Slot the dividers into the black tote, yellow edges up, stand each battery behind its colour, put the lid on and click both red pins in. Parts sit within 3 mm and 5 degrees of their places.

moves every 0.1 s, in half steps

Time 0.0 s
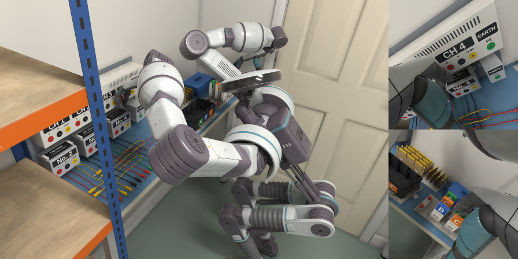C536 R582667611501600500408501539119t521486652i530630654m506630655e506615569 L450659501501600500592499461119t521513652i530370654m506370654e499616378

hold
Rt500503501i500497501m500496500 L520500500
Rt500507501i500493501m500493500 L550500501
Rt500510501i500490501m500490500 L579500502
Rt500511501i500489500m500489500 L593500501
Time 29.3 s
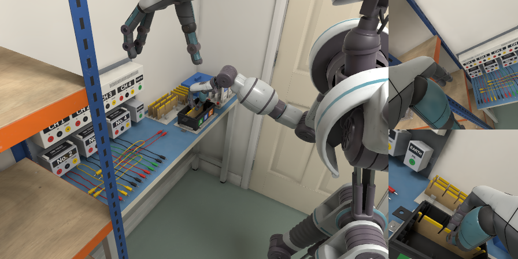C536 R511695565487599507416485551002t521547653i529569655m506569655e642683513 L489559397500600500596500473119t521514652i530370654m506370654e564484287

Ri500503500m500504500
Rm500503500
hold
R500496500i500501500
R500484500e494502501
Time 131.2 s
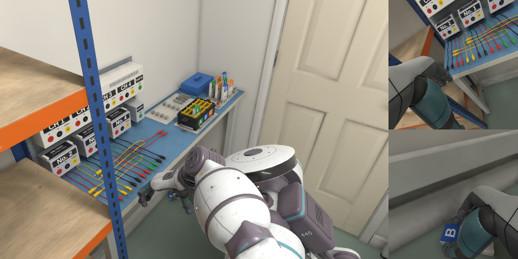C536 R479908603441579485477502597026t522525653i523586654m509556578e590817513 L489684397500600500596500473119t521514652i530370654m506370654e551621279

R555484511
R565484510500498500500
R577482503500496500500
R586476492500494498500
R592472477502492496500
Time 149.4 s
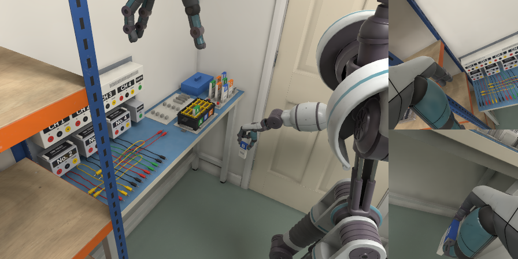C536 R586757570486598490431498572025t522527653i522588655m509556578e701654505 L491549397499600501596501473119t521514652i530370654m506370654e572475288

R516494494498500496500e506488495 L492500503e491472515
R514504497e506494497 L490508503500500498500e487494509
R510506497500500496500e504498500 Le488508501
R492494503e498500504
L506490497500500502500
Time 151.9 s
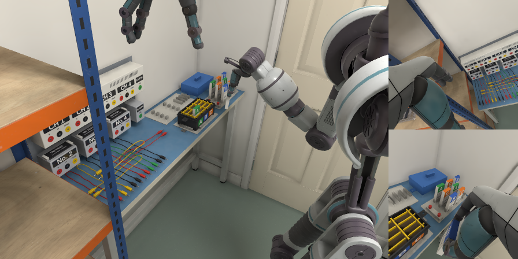C536 R551667563476597504520501598025t522527653i522588655m509556578e650680497 L489550397501600500596499473119t521514652i530370654m506370654e570472291

R410450503500522496500e364492549
R410462507500522496500e337504496
R410470507500520496500e312512442
R404478505500520496500e312502430
R396486506501524494500e336484450
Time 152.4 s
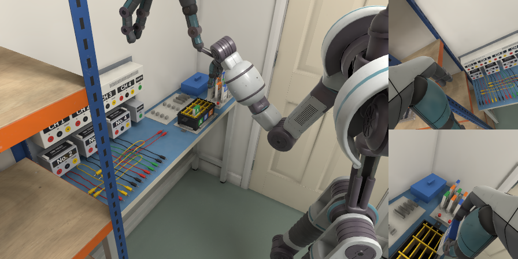C536 R528658565481598507539502592025t522527653i522588655m509556578e607681493 L489550397500600500596500473119t521514652i530370654m506370654e570472291

R394494510503526494500e360470469
R405498513504524496500e383466473
R425500513502518496500e412470478
R456502506502510498500
hold
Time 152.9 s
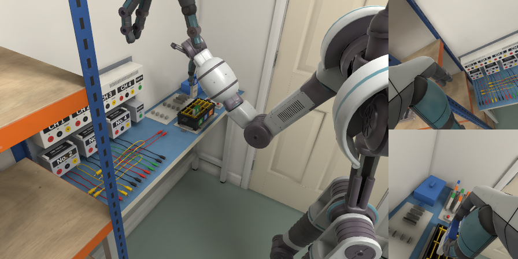C536 R509658567486599510553498585025t522527653i522588655m509556578e580673487 L489550397501600500596499473119t521514652i530370654m506370654e570472290

hold
hold
hold
R500500502
hold
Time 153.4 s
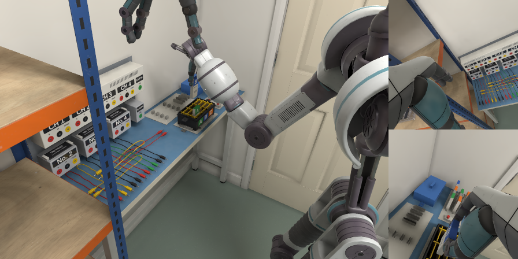C536 R509658567486598511553498585025t522527653i522588655m509556578e580674487 L489550397501600500596499473119t521514652i530370654m506370654e570472290

R500500502
hold
hold
hold
R500504500
R498524500
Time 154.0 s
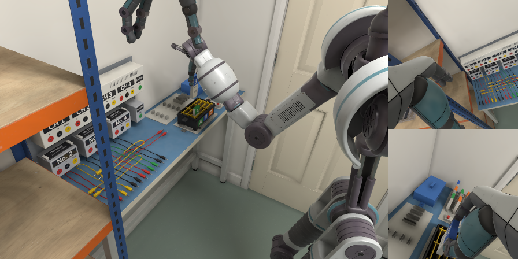C536 R509658567486598511553498585025t522527653i522588655m509556578e580674487 L489550397501600500596500473119t521514652i530370654m506370654e570472290

R498548500
R500560500
R500560500
R500562500
R500568500e526516481
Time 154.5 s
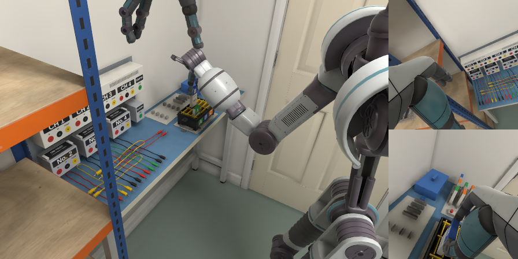C536 R509673567486598511553498585025t522527653i522588655m509556578e585678481 L489550397501600500596500473119t521514652i530370654m506370654e570472290

R500570500e529516483
R500566500e525514484
R500550500500502502500e517510486
R500532500
R500512500
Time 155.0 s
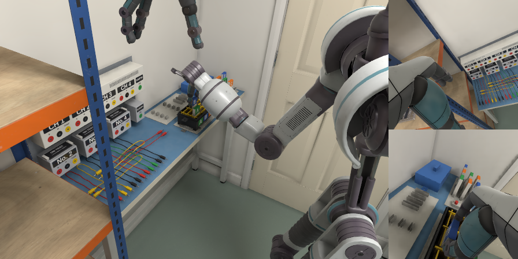C536 R509687567485598511554499584025t522527653i522588655m509556578e590681478 L489550397501600500596499473119t521514652i530370654m506370654e570472290

hold
hold
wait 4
R500498500
hold
hold
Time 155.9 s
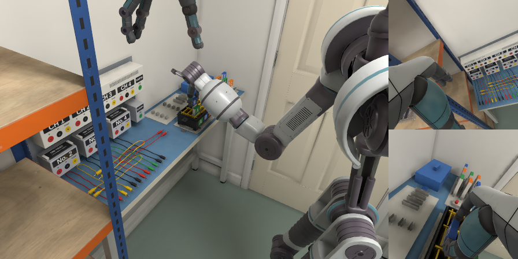C536 R509687567485598511554499584025t522527653i522588655m509556578e590681478 L489550397501600500596499473119t521514652i530370654m506370654e570472290

hold
R500500498
R498500498
R498502498
R500506498t501512498i501488498
Rt500504499i500496499
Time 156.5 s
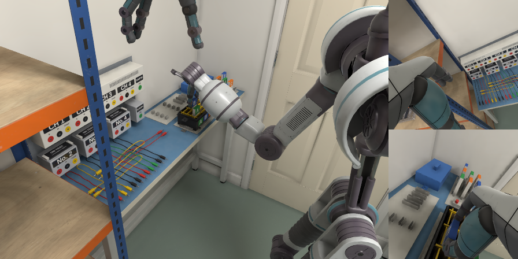C536 R509688566485598511554499584025t522527653i522588655m509556578e590681478 L489550397501600500596499473119t521514652i530370654m506370654e570472290

Rt500499500i500501500
hold
Rt500499500
Ri500501500
Rt500497500i500503500
Rt500496500i499505500m500499504
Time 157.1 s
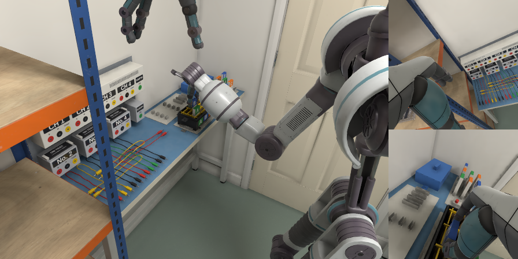C536 R509688566485598511554499584029t522525653i522591655m509556578e590681477 L489550397501600500596499473119t521514652i530370654m506370654e570472290

Rm500498509
Rt500498500i500502500m500498509
R498498500m500499509
R500492500m500500506
R500480500i500501500
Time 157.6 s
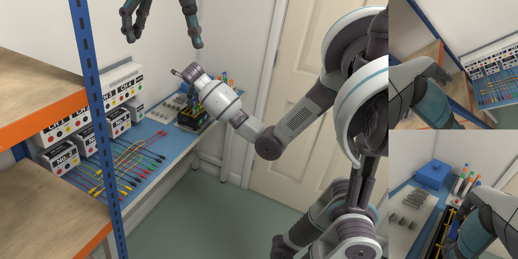C536 R508688566485598511554499584033t522521653i522594655m509554589e590681478 L489550397501600500596499473119t521514652i530370654m506370654e570472290

R500462500m500500502
R500444500
R500440500
R500448500
R500470500
